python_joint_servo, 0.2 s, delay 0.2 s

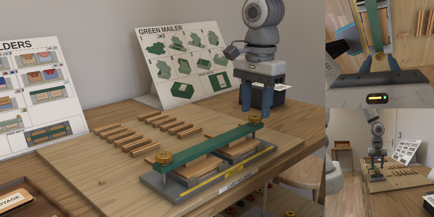R joints 11 15 140 1 25 -86, 382 -64 930, 0 0 -100, 96 -28 0, 47. Torso joints 524. Base. Camera 101 644 1191, 59 -74 -33, -79 -62 -2
arm.servo_j([0.200, 0.255, 2.449, 0.009, 0.440, -1.496])
arm.gripper.move(0.047)
torso.move(0.524)
base.move(0.000, 0.000, 0.000)

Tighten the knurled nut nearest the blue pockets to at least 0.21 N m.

arm.servo_j([0.199, 0.304, 2.457, -0.006, 0.378, -1.482])
